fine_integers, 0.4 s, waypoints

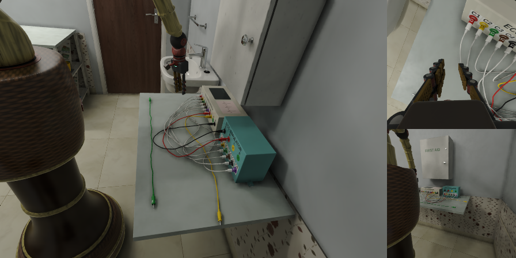R 719 143 99, 15 3 -99, 20 -98 0, 34. Base. Camera 207 -769 604, 46 66 -60, 86 -50 11
71938,14252,9862,-31055,-3168,-2347,3359,0,0,0

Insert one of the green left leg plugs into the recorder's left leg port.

61316,20952,8417,-27663,-13424,-1930,3367,71,27,0
